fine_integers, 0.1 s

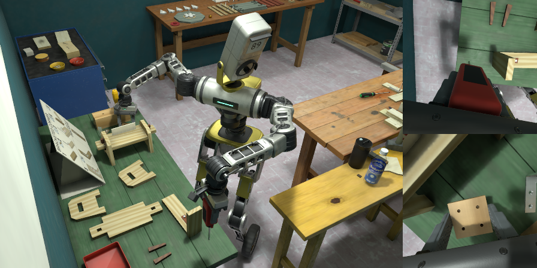R 147 -532 876, 22 9 -97, 40 -92 1, 59. L 597 162 1055, 6 -6 -100, -65 -76 1, 42. Base. Camera 1275 452 1988, -70 -34 -63, -45 90 1
14679,-53184,87565,-30128,-6250,-3675,5910,59669,16157,105453,29121,-10716,1263,4186,0,0,0

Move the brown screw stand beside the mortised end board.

14680,-53188,92865,-30092,-6288,-3672,4925,59626,16129,105613,29119,-10716,1275,3178,-10,-1,0
